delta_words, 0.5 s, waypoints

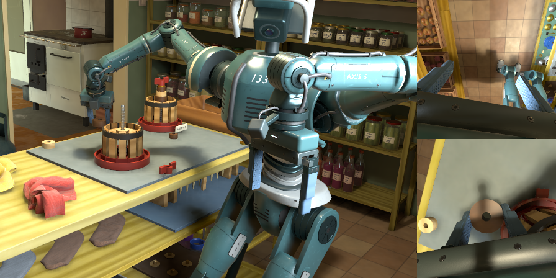R -369 518 1838, 2 94 34, 100 1 -10, 51. L 140 346 826, 0 100 0, -61 0 79, 110. Base. Camera 1446, 2 29 96, 100 -6 0

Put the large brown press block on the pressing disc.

R right 86 up 122 near 90 tipnear 1 cw 9 close 10 L right 0 B500500500
